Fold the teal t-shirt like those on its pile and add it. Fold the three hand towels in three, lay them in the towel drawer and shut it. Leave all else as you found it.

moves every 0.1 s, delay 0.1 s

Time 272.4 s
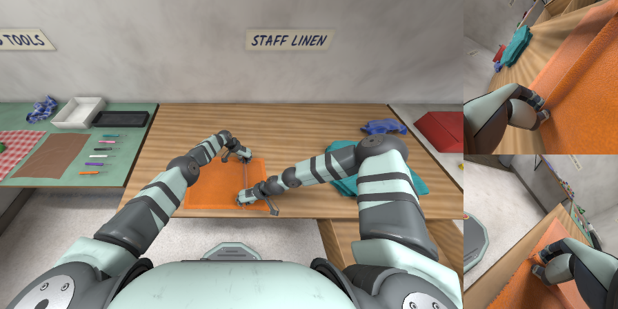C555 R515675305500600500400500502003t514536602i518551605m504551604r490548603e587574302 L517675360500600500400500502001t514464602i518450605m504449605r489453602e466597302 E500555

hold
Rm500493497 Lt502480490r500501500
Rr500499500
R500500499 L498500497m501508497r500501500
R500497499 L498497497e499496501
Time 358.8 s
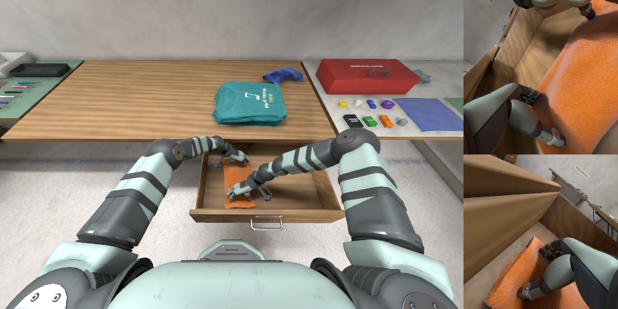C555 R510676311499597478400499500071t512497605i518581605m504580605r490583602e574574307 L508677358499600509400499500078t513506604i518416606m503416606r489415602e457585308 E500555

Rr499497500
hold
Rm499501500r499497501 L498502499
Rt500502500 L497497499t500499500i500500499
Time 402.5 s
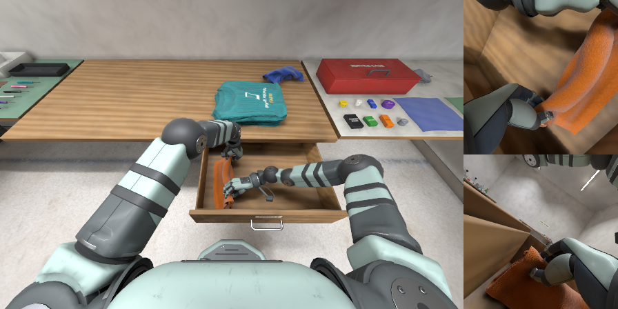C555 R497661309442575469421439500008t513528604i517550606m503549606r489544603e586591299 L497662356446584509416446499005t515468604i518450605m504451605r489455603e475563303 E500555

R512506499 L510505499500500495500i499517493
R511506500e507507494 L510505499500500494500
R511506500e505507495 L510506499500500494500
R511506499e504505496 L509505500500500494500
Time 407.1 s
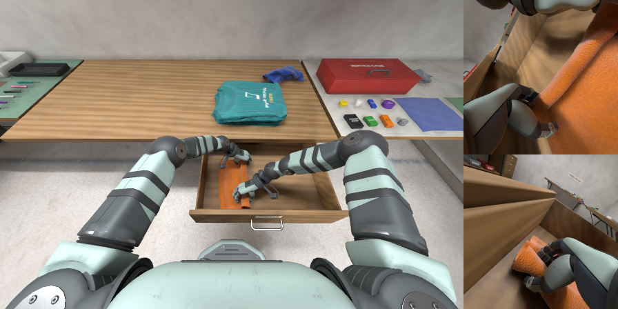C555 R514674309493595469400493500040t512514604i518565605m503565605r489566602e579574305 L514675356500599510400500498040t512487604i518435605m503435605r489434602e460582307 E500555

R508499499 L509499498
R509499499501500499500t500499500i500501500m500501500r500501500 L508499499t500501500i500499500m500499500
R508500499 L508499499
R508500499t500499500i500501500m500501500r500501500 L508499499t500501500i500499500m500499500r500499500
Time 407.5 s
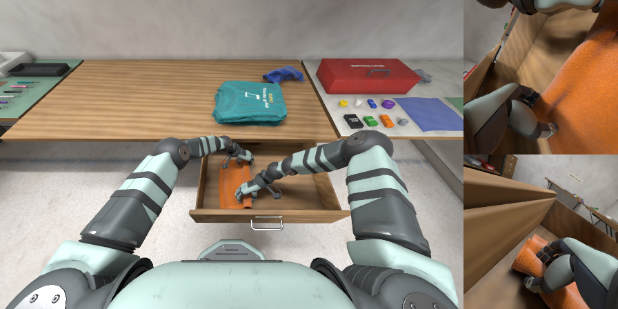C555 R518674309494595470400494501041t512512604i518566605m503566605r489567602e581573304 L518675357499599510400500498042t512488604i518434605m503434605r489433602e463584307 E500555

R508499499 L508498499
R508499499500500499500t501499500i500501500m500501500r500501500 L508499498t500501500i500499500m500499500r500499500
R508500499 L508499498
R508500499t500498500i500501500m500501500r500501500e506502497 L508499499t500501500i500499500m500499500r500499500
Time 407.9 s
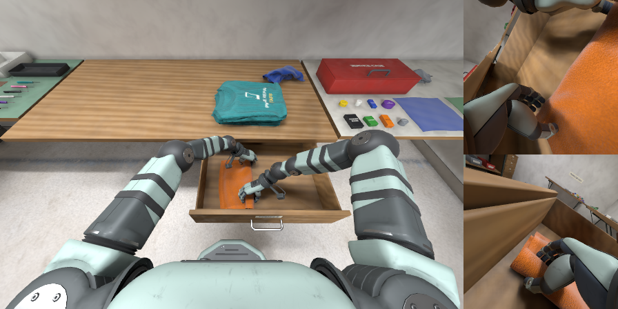C555 R521674309494595470400494501043t512512604i518567605m503567605r489568602e582572304 L521675357500599510400500498043t512488604i518433605m503433605r489432602e464585306 E500555

R508499500 L508498499
R508499499500500499500i500501500m500501500r500501500 L508499498t500501500i500499500m500499500r500499500
R508499499 L507499498i500499500
R508499499t500499500i500501500m500501500r500501500 L507499499t500501500i500499500m500499500r500499500
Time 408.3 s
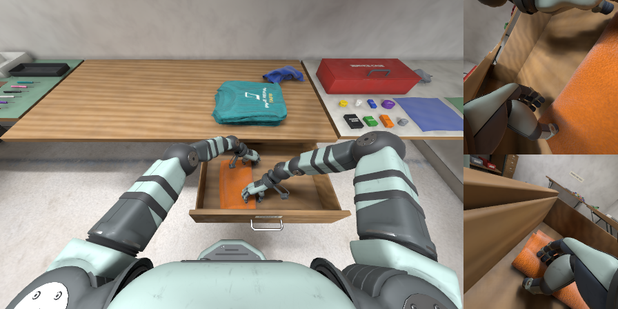C555 R525674309495595470400495501045t513510604i518568605m503568605r489569602e585572303 L525675357500599510400500498045t512489604i518432605m503432605r489432602e467587305 E500555

R508499500i500501500 L507499499i500499500
R508500500500500499500t500499500i500501500m500501500r500501500 L508499498t500502500i500499500m500499500r500498500
R508500500i500501500 L508499498i500499500
R507499499 L507498499
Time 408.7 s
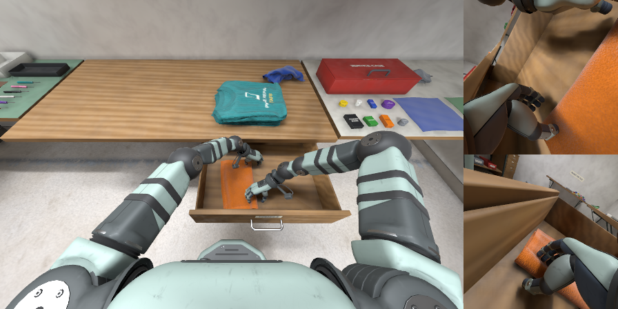C555 R529674309496595470400496501047t512509604i518569605m503569605r489570602e586571302 L528675357499599510400500498047t512490604i518431605m503431605r489431602e470590303 E500555

R504499499
L500499498
hold
hold
hold
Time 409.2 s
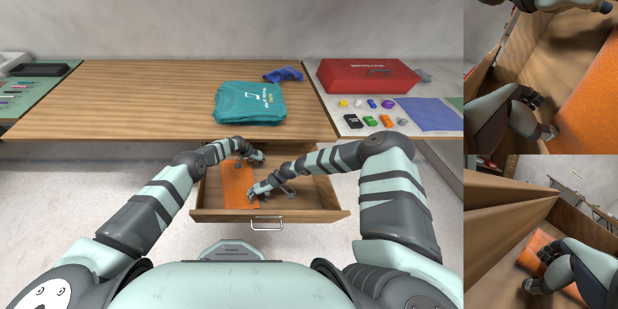C555 R531674309496595469400496501048t512509604i518569605m503570605r489570602e587571301 L531675357500599510400500498048t512491604i518431605m503431605r489430602e472591302 E500555

R500498499 L499497498
R500492499 L499491498
R501485500 L499485498
R502481501 L499481497
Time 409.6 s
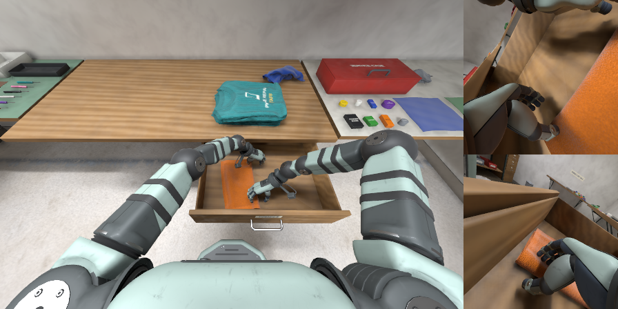C555 R531672309496595470400496501048t512509604i518569605m503570605r489570602e588570301 L530673357499599510400500498048t512491604i518431605m503431605r489430602e471589303 E500555

R503481500 L497481497
R508482501500501499500 L487482496500498500500
R513483503501504499500 L476483495500496499500
R515484503502505499500 L470483495500495499500
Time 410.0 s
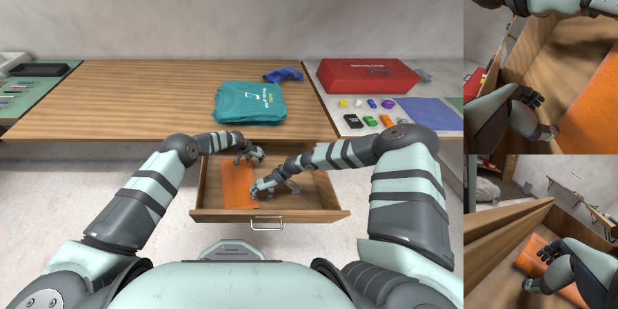C555 R534665310496595470400497502048t512509604i518569605m503570605r489570602e590563299 L527666356499599510400500496048t512491604i518431605m503431605r489429602e468578306 E500555

R515485503502505499500 L470484495500495500500e474474505
R515485503502504499500 L471484495500495500500e476476503
R515484503502504499500 L471484495499495500500e478476500
R515484504502505499500 L470483495499495500500
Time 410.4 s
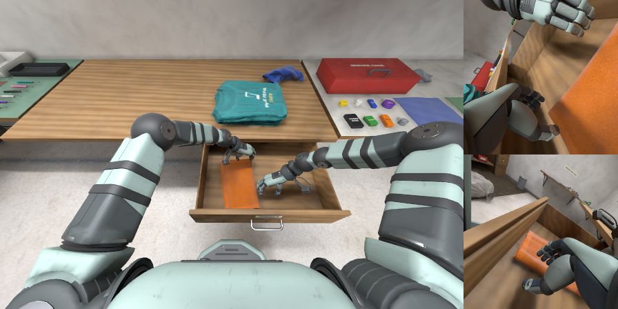C555 R542657312495596474401498510048t512509604i518569605m503570605r489570602e598556293 L513658354499599510401500487048t512491604i518431605m503431605r489429602e455562308 E500555

R516485503502505499500 L470484495499495500500
R515484504502505499500 L470484495500495500500
R515485503502505499500e513492485 L470484495500495500500
R515485503502504499500e512493485 L470484495500495500500
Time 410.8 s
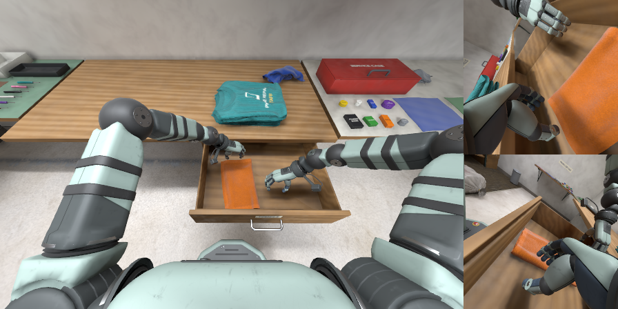C555 R548652314495597476401499517048t512509604i518569605m503570605r489570602e602552288 L502653352498600510402500481048t512491604i518431605m503431605r489429602e449554307 E500555

R515484503502504499500 L471484496499495500500
R515484503502505499500 L471484496499495500500
R515485504502505499500 L470484495500495500500
R516485504502505499500 L470484495500495500500
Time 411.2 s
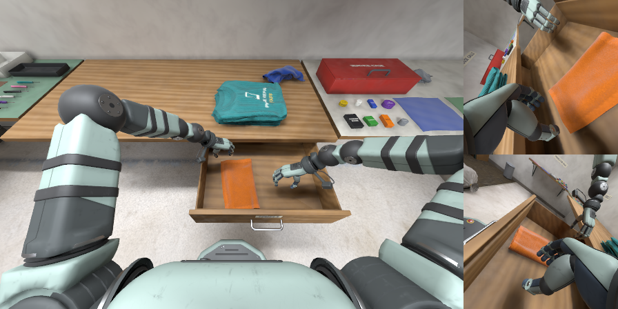C555 R556644316494598480403499524048t512509604i518569605m503570605r489570602e609547279 L488645350497600509404500472048t512491604i518431605m503431605r489429602e437544303 E500555

R515484504502505499500 L471484495500495500500
R515485503502505499500 L471484495500495500500
R514486502502504499500 L472485496499495500500
R509491501501502499500 L482490497
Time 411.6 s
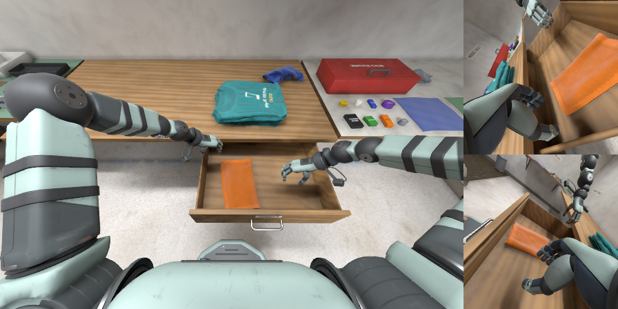C555 R562638318494598484405499531048t512509604i518569605m503570605r489570602e612544272 L476638349497600508406500465048t512491604i518431605m503431605r489429602e429537298 E500555

L493496498500499500500
hold
R499499500 L500500500
hold
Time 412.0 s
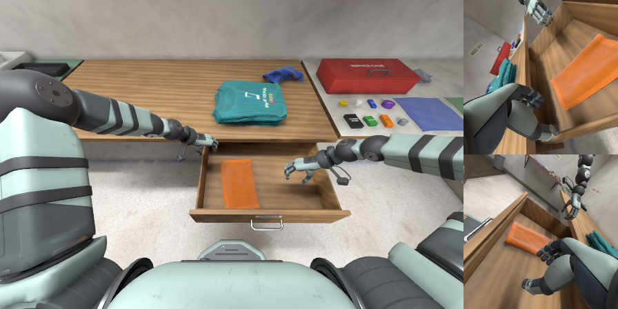C555 R563638318494598484405500532048t512509604i518569605m503570605r489570602e612544272 L474637349497600508407500464048t512491604i518431605m503431605r489429602e428536297 E500555

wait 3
R499499499
hold
hold
R488505501501498500500t500499500i500501500m500501500r500501500 L493495495500498498500
R477510504502496499500 L486490490500496497500
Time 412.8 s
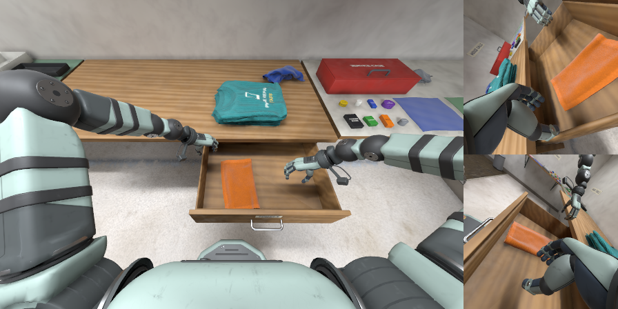C555 R563637318494598484405500532048t512509604i518569605m503570605r489570602e612544272 L474637349497600508407500464048t512491604i518431605m503431605r489429602e428536298 E500555

R472513505503494499500t500498500i500502500m500502500r500502500 L481488489500494497500
R472513505503494500500r500501500 L481488488500494497500
R473514505503495500500t500498500i500502500m500502500r500502500 L482488488501495497500e479493486
R473513505503495500500m500501500r500501500 L483488488501495497500e479494485
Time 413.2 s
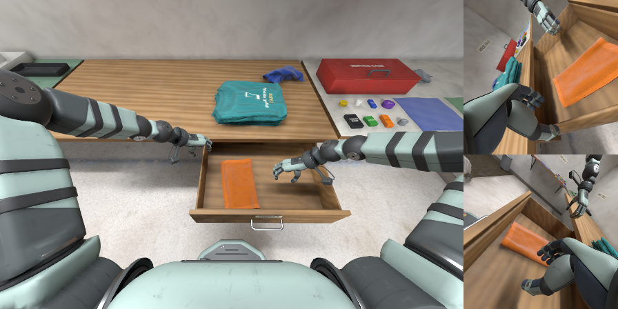C555 R553643321496599487403499524051t512508604i518571605m503571605r489572602e607546281 L468633344501600508410504457048t512491604i518431605m503431605r489429602e422532292 E500555

R473513505503494500500t500498500i500502500m500502500r500502500 L483488489500495497500e482494485
R473513505503494499500m500501500r500501500 L483488488500495497500e483493484
R473513505503495500500t500497500i500502500m500502500r500502500 L483488488500496498500e484494484
R473514505503495500500t500499500i500501500m500501500r500501500 L482488489500495498500e484494482
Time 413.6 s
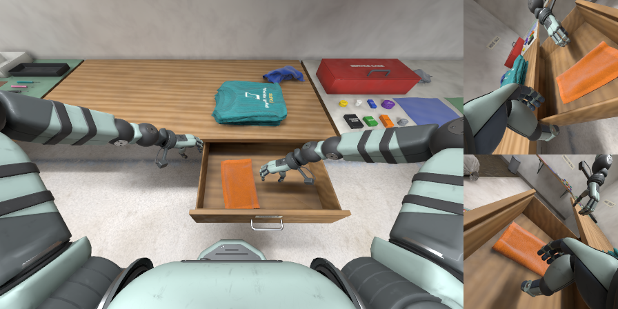C555 R541649323498600490401499516055t512506604i518573605m503573605r489574602e599549290 L461628340504599509413508451048t512491604i518431605m503431605r489429602e413529285 E500555

R474514505503494500500t500498500i500502500m500502500r500502500 L483487489500495497500e485495482
R474513506503494500500i500501500 L483487488500495497500
R474513505503495499500t500497500i500502500m500503500r500502500 L483488488500495497500
R473513505503495499500t500499500i500501500m500501500 L483489488500495497500
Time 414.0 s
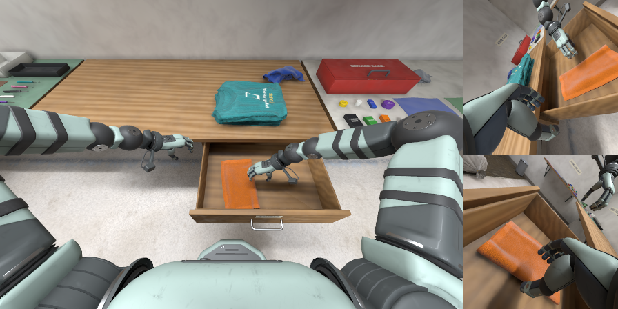C555 R528656326499600494400499506059t512504604i518575605m503575605r489576602e587555300 L453622335508599510418512444048t512491604i518431605m503431605r489429602e404526274 E500555

R473513505502494500500t500498500i500503500m500502500r501502500 L483488488500495497500
R473514506503494500500i500501500 L483488488500495497500
R474514505503495500500t500497500i500502500m500503500r500502500e477517511 L483488489500495498500
R476513505503495500500e479517509 L485489489500496498500
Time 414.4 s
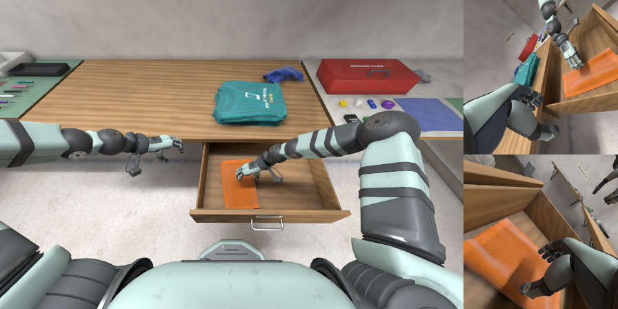C555 R516662329500600498400500498063t512502604i518577605m503577605r490577602e577561305 L446618330512599511423516438048t512491604i518431605m503431605r489429602e399524264 E500555

R486513503e486516506 L491493493500497498500
R496513500 L498497497
R501513499
R501513499
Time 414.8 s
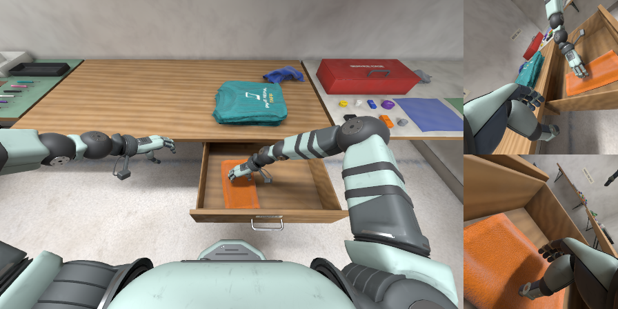C555 R511667331500600500400500494066t512500604i518578605m503579605r489578602e573566307 L442615328514598511426518435048t512491604i518431605m503431605r489429602e397524261 E500555

R501513500
R501512499
R501512499
R501512499
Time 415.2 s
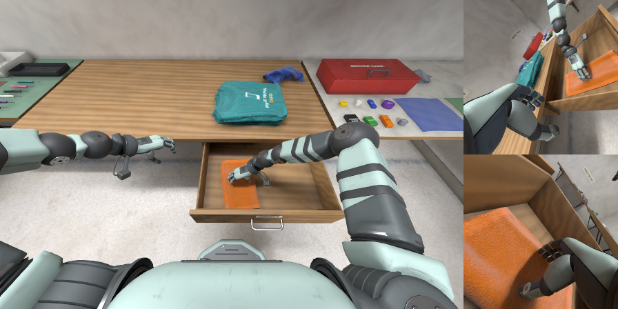C555 R511674331500600500400500494066t512500604i518578605m503579605r489579602e572571308 L442615328514598511426518435048t512491604i518431605m503431605r489429602e397524261 E500555

R501507499
hold
Ri499501500m501499500
R501502499
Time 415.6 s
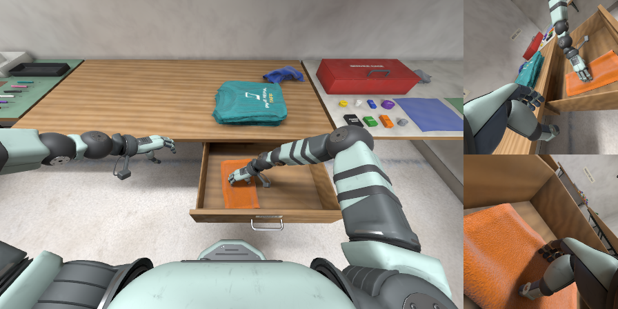C555 R511676331500600500400500494066t512500604i518578605m503579605r489579602e571573308 L442615328513598511426518435048t512491604i518431605m503431605r489429602e397524261 E500555

hold
Rt501500500
Rm500500501
hold
L502500500
hold
L501499499
hold
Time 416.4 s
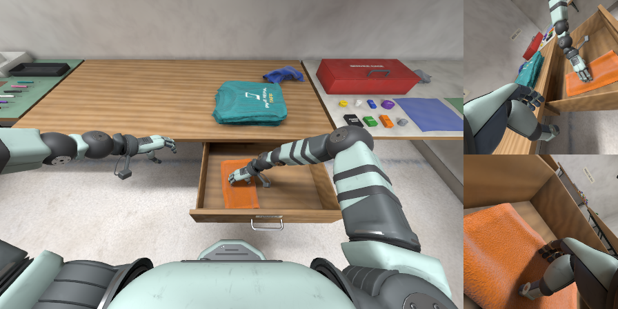C555 R511676331499600500400499494066t513500604i518578605m504579606r489579602e571573308 L443615328513598511426518435048t512491604i518431605m503431605r489429602e397524261 E500555

R500501499
R496501499
R493501500500501499500
R492502500500502499500m499500500
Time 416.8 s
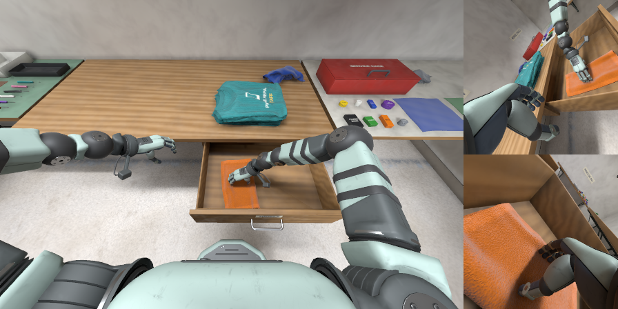C555 R510676331499600500400499494066t513500604i518578605m504578606r489579602e571573308 L443615328513598511426517435048t512491604i518431605m503431605r489429602e397524261 E500555

R492501500500502500500
R491500499t500501501m499501500
R491501499500501500500
R491501499500502500500m500502500
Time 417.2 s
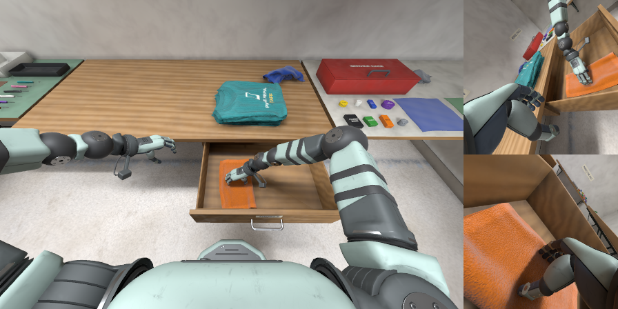C555 R507676331500600500400500496066t513499604i517578605m503577605r489579602e568574308 L443615328513598511426517435048t512491604i518431605m503431605r489429602e397524261 E500555

R491500500500502500500t499501500
R491501499t499499500
R491501499500501500500t500502501i500498501m500499500r500497500
R491501499500502500500t500507501i500495501m500497500r500494500
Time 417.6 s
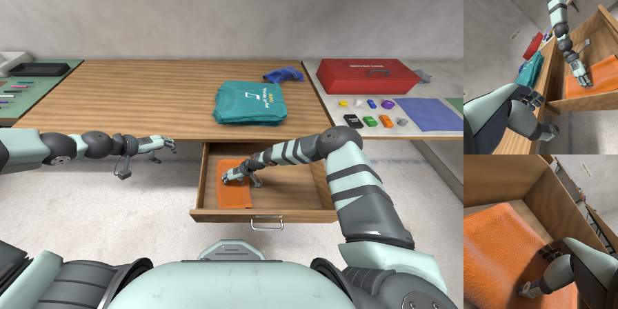C555 R502676331500600500400500499066t512499605i517578605m503577605r489578602e565574309 L443615328513598511426517435048t512491604i518431605m503431605r489429602e397524261 E500555

R491501500t501510501i500494500m500497500r500494500
R491501500500502500500t501514500i500493500m500497500
R491501499t500510500i500496500r500498500
R492501499500501500500t500505499i500498500m500499500r500497500
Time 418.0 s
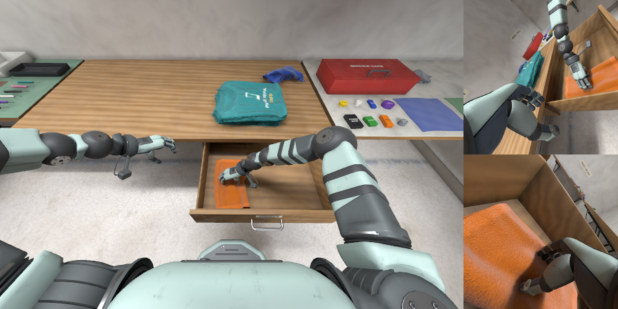C555 R499676332500600500400500501054t513505606i517571606m503573605r489573602e563575309 L443615328513598511426518435048t512491604i518431605m503431605r489429602e397524261 E500555

R493501499500501500500t500501499m500499500r500495500
R496501499t500499499m500498500r500495500
Rt500501499i500499499m500497500r500494500
Rr500495500
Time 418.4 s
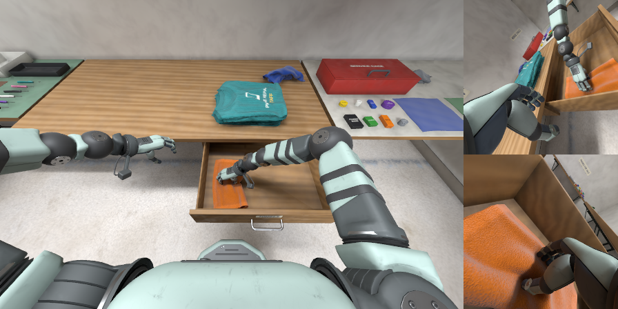C555 R496676332500600500400500503049t513508605i517569606m503570605r489568602e562575309 L443615328513598511426517435048t512491604i518431605m503431605r489429602e397524261 E500555

Ri500499500m500498500r500496500
R500500499i500499500m500498500r500497500
R501495499
R501490498r500498500
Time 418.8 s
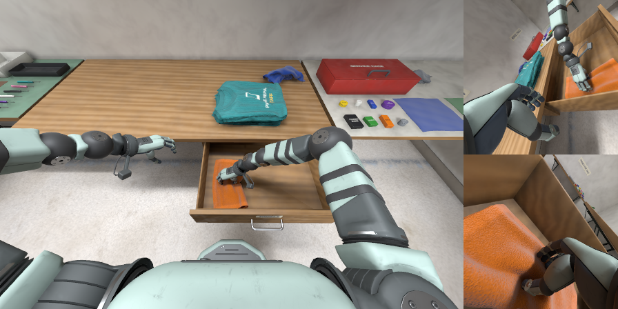C555 R496676332500600500400500502047t513508604i517567605m503568605r489563602e561575309 L443615328514598511426517435048t512491604i518431605m503431605r489429602e397524261 E500555

R501486498i500499500m500498500
R500485499
R501485500t500499500i500504500m500504500r500510500
R502485499500501500500t500495500i501508500m500508500r500512500e506491499
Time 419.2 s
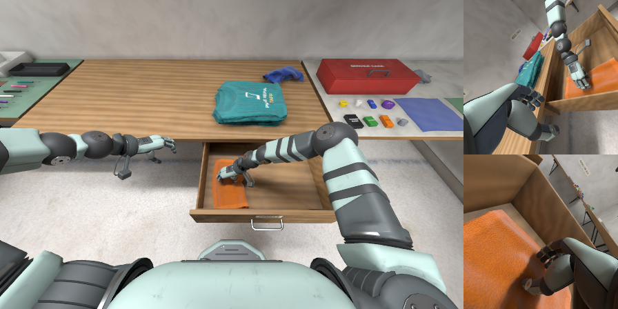C555 R496671331500600500400500502044t513509604i517566605m503566605r489561602e562571309 L443615328514598511426517435048t512491604i518431605m503431605r489429602e397524261 E500555

R511483498500504501500t500492500i500511500m500511500r500514500e518490497
R522481497500507502500t500492500i500508500m500509500r500510500
R529480496501509502500i500505500 L501499499
R530480495501510502500
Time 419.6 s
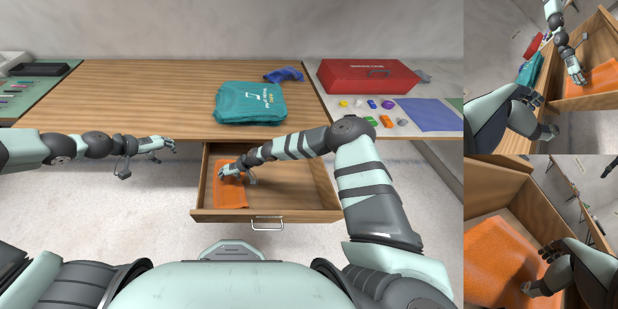C555 R501664331499600500400498508062t513503604i517577605m503576605r489576602e570566308 L443615328514598511426518435048t512491604i518431605m503431605r489429602e398524261 E500555

R529480496501510503500
R528481496501509503500
R529481496501509502500
R529480496501509502500
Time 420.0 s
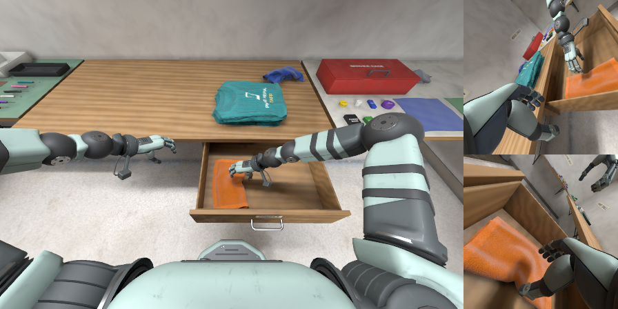C555 R513656330495600503403494522066t513500604i518579605m503579605r489579602e584559302 L443615328514598511426518435048t512491604i518431605m503431605r489429602e397524261 E500555

R529480496501509503500
R529481495501509503500
R529481495501510502500
R528481496500510502500
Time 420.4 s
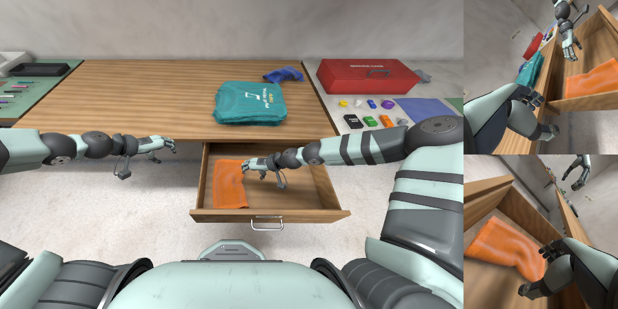C555 R526647328491599506408490537066t513500604i518579605m503579605r489579602e600552290 L443615328513598511426517435048t512491604i518431605m503431605r489429602e397524261 E500555

R528481496500509502500e528495471
R528480496501509502500
R529480496501509502500
R529480496501510502500
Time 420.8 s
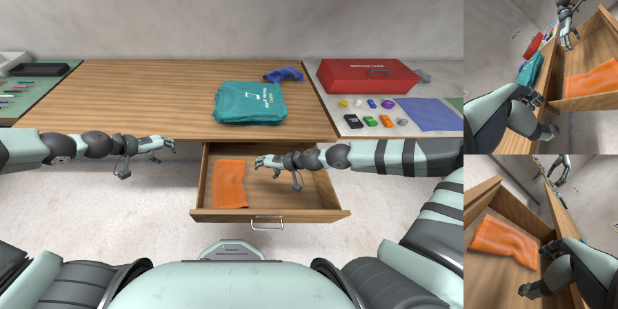C555 R539638327489599508414486550066t513500604i518579605m503579605r489579602e612550277 L443615328513598511426517435048t512491604i518431605m503431605r489429602e397524261 E500555

R528481496501510503500
R527481496501509503500
R517488496500505501500
R506495498500502500500
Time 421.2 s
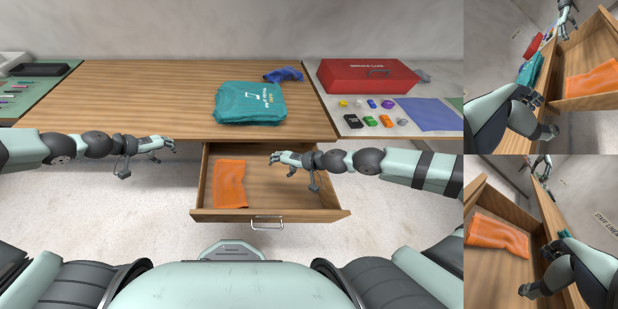C555 R549631326486598511422482560066t513500604i518579605m503579605r489579602e619551265 L443615328513598511426517435048t512491604i518431605m503431605r489429602e397524261 E500555

hold
hold
hold
hold
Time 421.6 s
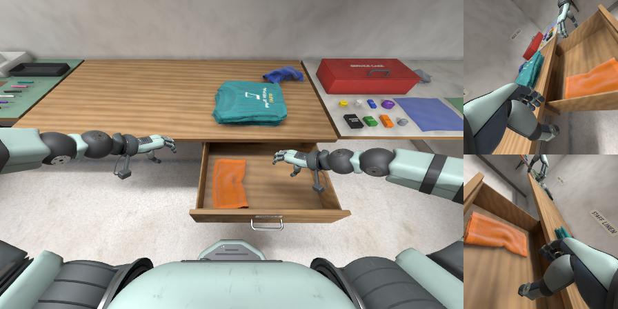C555 R551630325486598511423483561066t513500604i518579605m503579605r489579602e620551263 L443615329513598511426517435048t512491604i518431605m503431605r489429602e397524261 E500555

R501500499
hold
hold
hold
